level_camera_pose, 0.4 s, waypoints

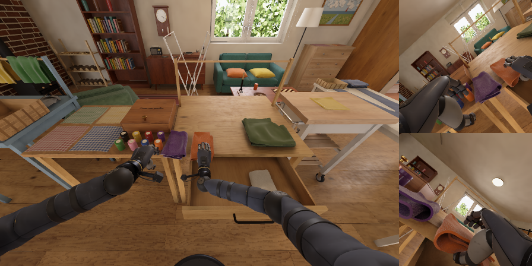R 9 622 533, 0 57 82, 0 -82 57, 66, tips 15 7 124, 21 87 125, 4 89 125, -12 92 122, -28 95 107. L -198 481 368, 4 91 42, -6 43 -90, 42, tips 15 -18 124, 21 -75 126, 4 -76 125, -13 -76 122, -28 -78 109. Base. Head 0 41. Camera 1437, 0 66 75, 100 0 0
R502656383500557582500418557066t500500500i500500500m500500500r500500500l500500500 L450620342504591542494543410042t500500500i500500500m500500500r500500500l500500500 B500500500 E500500

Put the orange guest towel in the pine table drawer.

R502654381500557582500418557045t500511500i500490500m500487500r500487500l500489502 L450620342504591542493542410043i501499499
